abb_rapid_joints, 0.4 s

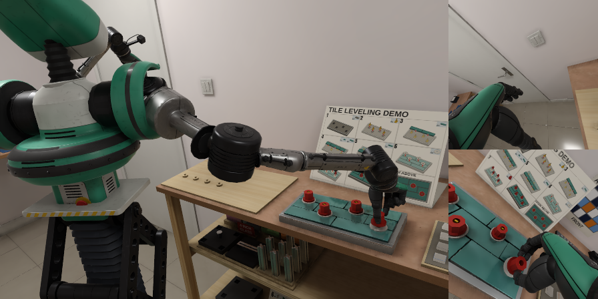R joints 115 135 -117 67 106 -47 -50, 65 -775 924, 0 0 -100, 88 -47 0, 28, tips 15 25 124, 23 68 125, 7 69 125, -10 40 66, -22 39 59. L joints 85 19 -49 87 47 -107 47, 547 61 1295, 0 0 -100, -100 0 0, 96, tips 15 12 123, 21 -106 124, 4 -106 125, -13 -107 122, -28 -104 102. Torso joints 374. Base. Camera -705 -555 1412, 92 21 -33, 18 -97 -13
T_ROB_R: MoveAbsJ [115.3,135.3,-116.8,66.5,106.4,-47.2,-49.7], vmax, fine, tool0;
T_ROB_R: g_MoveTo 27.9;
T_ROB_R: Set_thumb [14.7,25.3,124.1];
T_ROB_R: Set_index [23.5,67.7,125.4];
T_ROB_R: Set_middle [6.5,68.6,125.0];
T_ROB_R: Set_ring [-10.3,40.3,65.7];
T_ROB_R: Set_little [-21.7,39.2,59.2];
T_ROB_L: MoveAbsJ [85.4,18.8,-48.9,87.3,46.7,-106.6,46.7], vmax, fine, tool0;
T_ROB_L: g_MoveTo 96.0;
T_ROB_L: Set_thumb [15.1,12.0,123.1];
T_ROB_L: Set_index [21.1,-105.7,124.2];
T_ROB_L: Set_middle [4.0,-106.2,125.3];
T_ROB_L: Set_ring [-12.5,-106.9,121.5];
T_ROB_L: Set_little [-28.1,-104.4,102.2];
Set_torso [374.3];
Set_base [0.0,0.0,0.0];

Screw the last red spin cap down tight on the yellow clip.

T_ROB_R: MoveAbsJ [120.1,132.4,-116.6,58.5,110.2,-56.4,-65.7], vmax, fine, tool0;
T_ROB_R: g_MoveTo 23.0;
T_ROB_R: Set_thumb [15.3,29.1,123.3];
T_ROB_R: Set_index [23.5,63.9,125.5];
T_ROB_R: Set_middle [6.5,64.6,125.0];
T_ROB_R: Set_ring [-10.3,40.2,65.8];
T_ROB_R: Set_little [-21.5,39.1,59.3];
T_ROB_L: MoveAbsJ [85.4,18.8,-48.9,87.4,46.7,-106.7,46.8], vmax, fine, tool0;
Set_base [-0.1,0.0,0.0];
